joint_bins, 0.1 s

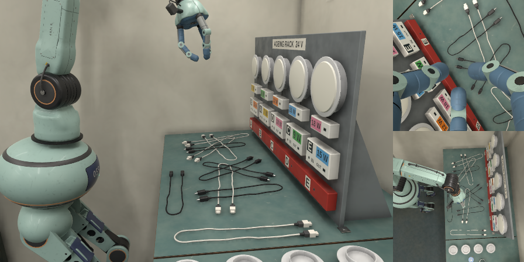R joints 17 0 93 -11 62 -128, 455 -181 1218, 23 -29 -93, -39 85 -36, 24, tips 0 -20 147, 17 10 147, -17 10 147. Torso joints 270. Base. Camera 378 -1041 1252, 6 96 -29, 100 -7 -4

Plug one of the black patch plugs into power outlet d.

127 128 128 127 128 129 44 128 128 128 128 128 128 128 128 128 128 140 137 127
